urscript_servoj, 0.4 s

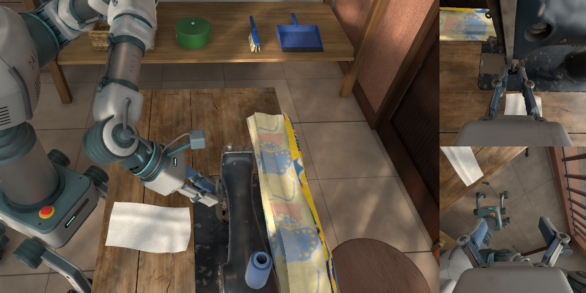R joints 164 55 -101 99 -55 115 -130, 446 -302 1017, 0 0 -100, 0 -100 0, 96. L joints 146 -5 -119 81 85 -80 110, 661 -31 837, 63 33 -71, 47 -88 0, 19. Torso joints 94. Camera 813 -374 1401, -24 61 -75, 91 41 4
servoj([2.8599, 0.9545, -1.7629, 1.7300, -0.9532, 2.0146, -2.2752]) # right
rq_move(0) # right
servoj([2.5449, -0.0922, -2.0827, 1.4107, 1.4913, -1.3943, 1.9225]) # left
rq_move(204) # left
set_torso([0.094])

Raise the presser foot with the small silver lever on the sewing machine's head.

servoj([2.5443, -0.0954, -2.0814, 1.4067, 1.4929, -1.3964, 1.9202]) # left
rq_move(252) # left
